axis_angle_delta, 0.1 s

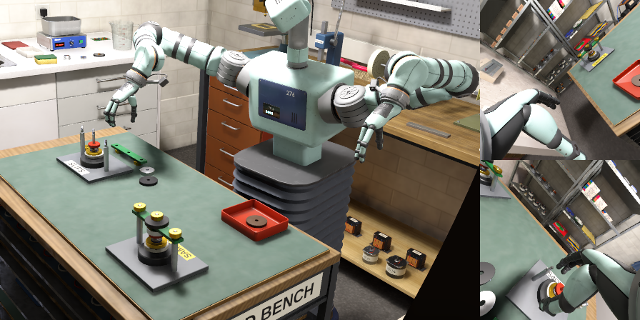R 514 -273 172, 2 0 -100, 99 -13 2, 56, tips 13 5 104, 20 73 105, 5 73 105. L 397 459 282, 0 0 -100, -100 0 0, 81, tips 13 10 103, 18 -89 104, 3 -90 105. Camera 1547 996 767, -72 -57 -40, -64 76 7

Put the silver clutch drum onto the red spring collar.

right position: -2.6 4.1 -1.6; rotation: 0.37 0.90 0.22 0.3; gripper: 5.5; thumb: 0.0 0.0 0.0; index: 0.0 0.0 0.0; middle: 0.0 0.0 0.0
left position: 0.0 0.0 0.0
